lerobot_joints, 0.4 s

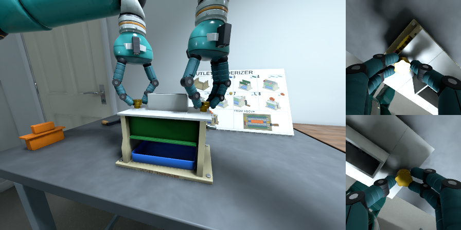R joints 119 20 -83 71 109 -87 111, 451 110 155, -1 0 -100, 81 -59 -1, 19, tips 0 -19 145, 12 19 147, -12 14 146. L joints 80 79 -47 115 -80 102 20, 412 279 155, 0 1 -100, 81 -59 -1, 19, tips 0 19 145, 12 -15 146, -12 -20 147. Torso joints 467. Base. Head 29 14. Camera 189 46 187, 85 47 -24, 49 -87 0
{"right_j1.pos": 119.4, "right_j2.pos": 19.7, "right_j3.pos": -82.7, "right_j4.pos": 70.6, "right_j5.pos": 109.4, "right_j6.pos": -86.8, "right_j7.pos": 111.2, "right_grip.pos": 15, "right_thumb_x.pos": 0.0, "right_thumb_y.pos": -19.4, "right_thumb_z.pos": 145.0, "right_index_x.pos": 11.5, "right_index_y.pos": 19.3, "right_index_z.pos": 147.1, "right_middle_x.pos": -11.5, "right_middle_y.pos": 14.3, "right_middle_z.pos": 145.7, "left_j1.pos": 79.5, "left_j2.pos": 78.7, "left_j3.pos": -47.3, "left_j4.pos": 114.7, "left_j5.pos": -80.0, "left_j6.pos": 101.8, "left_j7.pos": 19.7, "left_grip.pos": 15, "left_thumb_x.pos": 0.0, "left_thumb_y.pos": 18.9, "left_thumb_z.pos": 145.3, "left_index_x.pos": 11.5, "left_index_y.pos": -15.4, "left_index_z.pos": 145.7, "left_middle_x.pos": -11.5, "left_middle_y.pos": -19.7, "left_middle_z.pos": 146.8, "t1.pos": 467.5, "forward.pos": 0.0, "left.pos": 0.0, "turn_left.pos": 0.0, "pan.pos": 29.2, "tilt.pos": 14.0}

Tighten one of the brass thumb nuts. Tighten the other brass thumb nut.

{"right_j1.pos": 117.1, "right_j2.pos": 19.3, "right_j3.pos": -79.5, "right_j4.pos": 70.2, "right_j5.pos": 106.2, "right_j6.pos": -89.3, "right_j7.pos": 63.3, "right_grip.pos": 19, "right_thumb_x.pos": 0.0, "right_thumb_y.pos": -21.4, "right_thumb_z.pos": 145.0, "right_index_x.pos": 11.5, "right_index_y.pos": 21.8, "right_index_z.pos": 146.7, "right_middle_x.pos": -11.5, "right_middle_y.pos": 19.4, "right_middle_z.pos": 145.6, "left_j1.pos": 80.6, "left_j2.pos": 79.7, "left_j3.pos": -49.4, "left_j4.pos": 115.1, "left_j5.pos": -79.6, "left_j6.pos": 100.5, "left_j7.pos": 67.7, "left_grip.pos": 20, "left_thumb_x.pos": 0.0, "left_thumb_y.pos": 21.9, "left_thumb_z.pos": 145.3, "left_index_x.pos": 11.5, "left_index_y.pos": -20.2, "left_index_z.pos": 145.7, "left_middle_x.pos": -11.5, "left_middle_y.pos": -21.4, "left_middle_z.pos": 145.7, "t1.pos": 468.4, "forward.pos": 0.0, "left.pos": 0.2, "turn_left.pos": 0.0, "pan.pos": 29.2, "tilt.pos": 14.0}
